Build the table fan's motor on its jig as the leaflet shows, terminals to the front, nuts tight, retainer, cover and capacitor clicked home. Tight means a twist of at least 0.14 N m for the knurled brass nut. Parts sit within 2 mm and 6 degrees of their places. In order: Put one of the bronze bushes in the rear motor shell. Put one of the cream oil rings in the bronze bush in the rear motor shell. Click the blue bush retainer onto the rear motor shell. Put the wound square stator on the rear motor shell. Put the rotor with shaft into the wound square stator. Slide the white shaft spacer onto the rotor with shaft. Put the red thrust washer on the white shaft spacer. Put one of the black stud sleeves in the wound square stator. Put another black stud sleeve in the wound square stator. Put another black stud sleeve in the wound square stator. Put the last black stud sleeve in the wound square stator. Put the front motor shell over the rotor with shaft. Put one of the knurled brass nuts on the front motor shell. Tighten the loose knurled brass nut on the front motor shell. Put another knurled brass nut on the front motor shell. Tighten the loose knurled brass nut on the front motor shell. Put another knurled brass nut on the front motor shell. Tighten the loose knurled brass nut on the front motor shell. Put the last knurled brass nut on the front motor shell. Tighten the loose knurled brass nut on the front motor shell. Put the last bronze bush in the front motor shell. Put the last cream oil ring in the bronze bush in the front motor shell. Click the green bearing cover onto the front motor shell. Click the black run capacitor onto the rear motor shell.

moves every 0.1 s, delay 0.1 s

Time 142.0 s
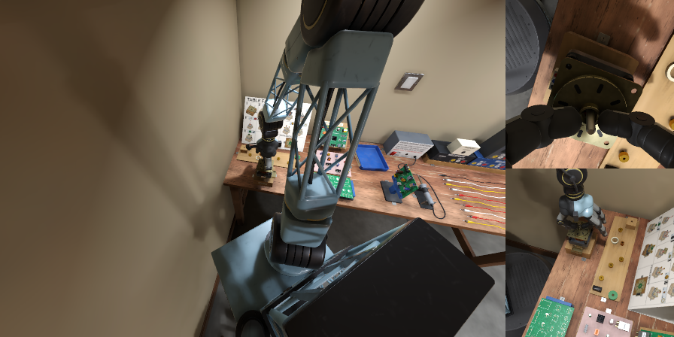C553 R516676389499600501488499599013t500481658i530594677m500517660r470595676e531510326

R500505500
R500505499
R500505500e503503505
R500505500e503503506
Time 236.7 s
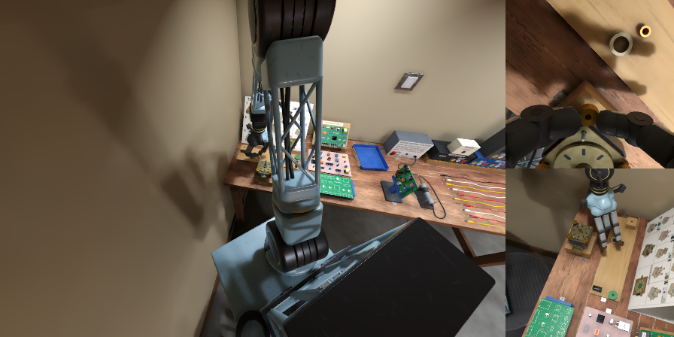C553 R507677406500600501586500552012t500480658i530603674m500516660r470600674e512515336

R505503489499499499500r500497501
R502503496
hold
hold
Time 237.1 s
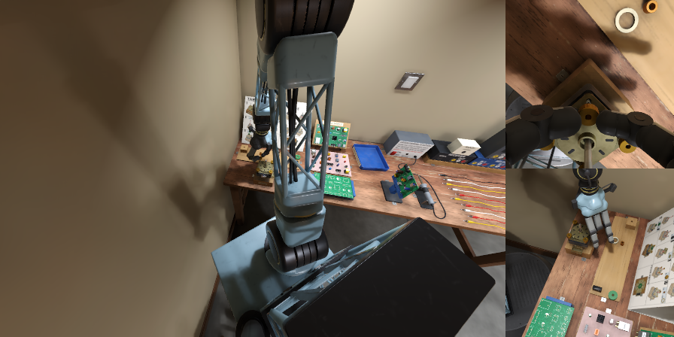C553 R510675400500600500584500554012t500480658i530605672m500516660r470596676e514512331

hold
R500501501
R500502501
R500503500
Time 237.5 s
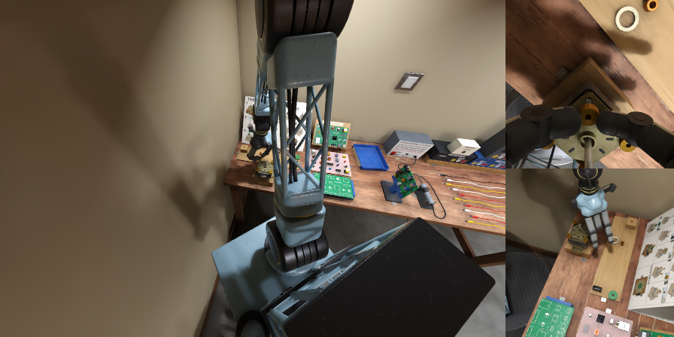C553 R510675400500600500584500554012t500480658i530605672m500516660r470595676e514513332

R500504500
R500505500
R500506500
R500506499
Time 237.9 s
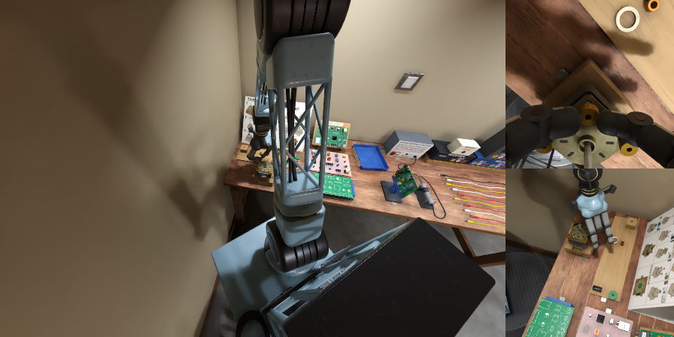C553 R510677400500600500584500554012t500480658i530605672m500516660r470595676e514513333

R500505500
R500504500
hold
R500500500
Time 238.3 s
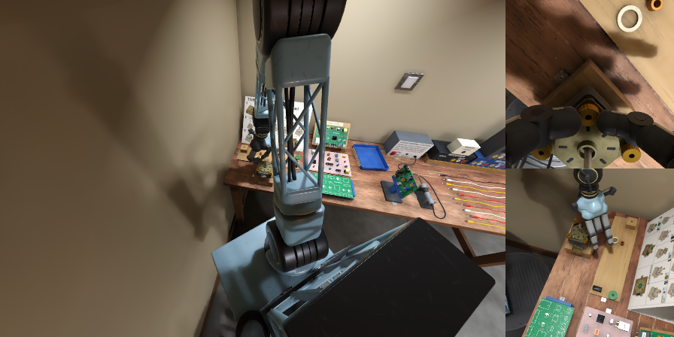C553 R510679400500600500584500554012t500480658i530605672m500516660r470595676e513514335

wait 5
Rt500502499i500502499m500497499
Rt500501500i500501500m500499500
Rt500499500m500501500
Ri500499500
Rt500498500m500502500
Ri500508494m500503500r500511494
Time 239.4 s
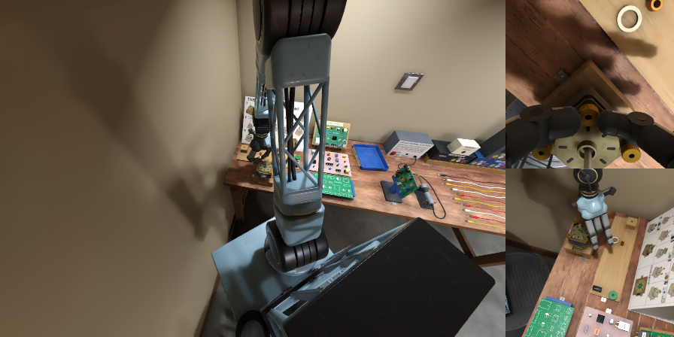C553 R510679400500600500584500554014t500480658i530602674m500517660r470595676e513514335

Ri500516489r500517491
Ri500516489r500517490
R498500503i500519486r500515490
R493501509r500513490
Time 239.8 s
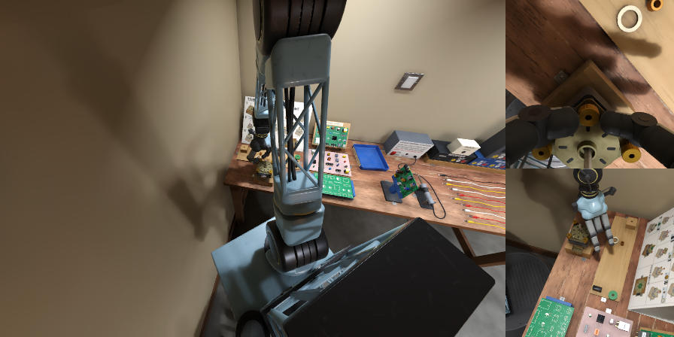C553 R510679400500600500584500554017t500479658i530611668m500519660r470611667e513514335

R491502509i500510492
R494503500r500507495
R499503490i500504496r500504497
R504502485
